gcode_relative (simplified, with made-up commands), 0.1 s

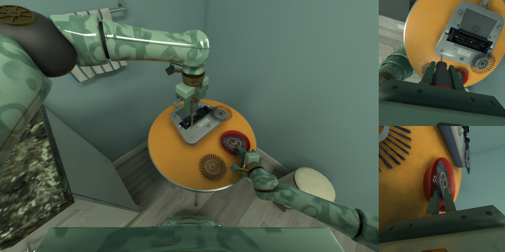R 440 -243 774, 89 8 -46, 46 2 89, 13. L 507 -9 989, 1 2 -100, 73 -68 -1, 32. Base. Head 0 52. Camera 154 0 1334, 61 0 -79, 0 -100 0

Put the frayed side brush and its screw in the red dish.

T1 G91 G1 X0.0 Y0.0 Z0.0 A0.0 B0.0 C0.0 S13.1
T2 G91 G1 X-0.3 Y-0.6 Z0.2 A0.0 B0.0 C0.0 S0.0
